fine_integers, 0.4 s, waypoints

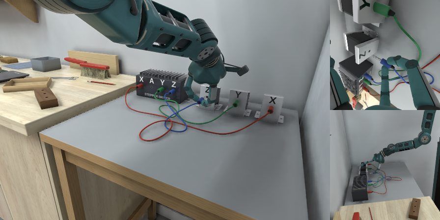R 506 -69 58, 42 18 -89, -89 29 -36, 80, tips 0 -116 131, 12 7 150, -13 7 151. Base. Camera -91 -218 271, 84 38 -39, 42 -91 1
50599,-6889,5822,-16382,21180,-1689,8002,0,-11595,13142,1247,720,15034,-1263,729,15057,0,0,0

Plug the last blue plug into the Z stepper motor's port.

51020,-7103,5549,-16387,21254,-1700,6534,0,-11626,13076,-315,-158,14072,292,-145,14090,7,0,-3
